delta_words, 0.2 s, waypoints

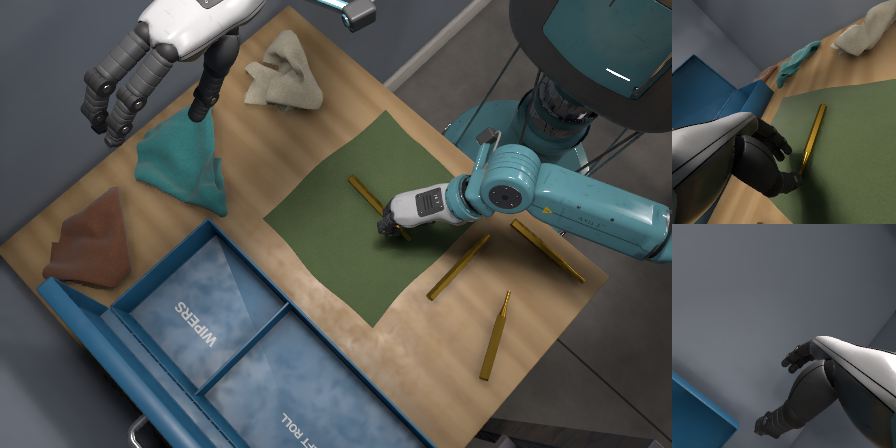R -148 435 228, -47 74 -48, -52 -67 -53, 80, tips 15 -1 124, 21 94 125, 4 95 125. L 125 866 268, 1 100 0, 99 -1 12, 28, tips 15 -25 124, 21 -68 125, 4 -69 125. Base. Camera 1773, 1 96 29, 100 -1 0

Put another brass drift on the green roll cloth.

R right 0 tipleft 1 close 1t500499499i500499500m500501500 L right 10 near 10 cw 8 close 1t500500500i500501500m500500500 B500500500
